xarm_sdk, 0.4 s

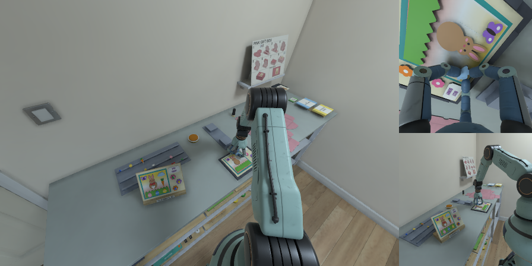R 410 -379 13, -1 0 -100, 100 -2 -1, 18, tips 0 -18 132, 14 8 132, -14 9 132. Base. Camera 38 164 769, 60 -41 -68, -56 -83 0
arm.set_servo_cartesian([409.6, -379.0, 12.8, -179.4, 0.0, 88.8])
arm.set_gripper_position(108)
arm.move_thumb(0.0, -18.3, 132.2)
arm.move_index(13.9, 8.1, 132.3)
arm.move_middle(-14.1, 8.9, 132.5)
base.move(0.0, 0.0, 0.0)

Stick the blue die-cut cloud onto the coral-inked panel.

arm.set_servo_cartesian([408.6, -378.8, 11.6, -179.3, 0.0, 88.8])
arm.set_gripper_position(136)
arm.move_thumb(0.0, -21.1, 131.9)
arm.move_index(16.9, 9.8, 132.2)
arm.move_middle(-17.2, 10.6, 132.4)
